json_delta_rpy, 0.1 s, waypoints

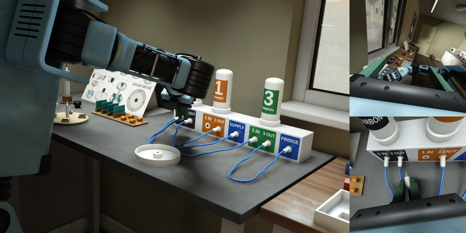R 649 -163 85, 55 8 -83, 11 -99 -3, 13. L 431 50 578, 7 -99 -7, -100 -8 3, 110. Camera -562 -910 467, 81 52 -26, 56 -83 6

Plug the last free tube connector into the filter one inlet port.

{"right": {"position": {"x": 14.8, "y": -40.7, "z": -22.4}, "rotation": {"roll": 0.1, "pitch": -0.2, "yaw": -11.9}, "grip": 0.00}, "left": {"position": {"x": 0.3, "y": 0.0, "z": -0.1}, "rotation": {"roll": 0.1, "pitch": 0.2, "yaw": 0.1}}}
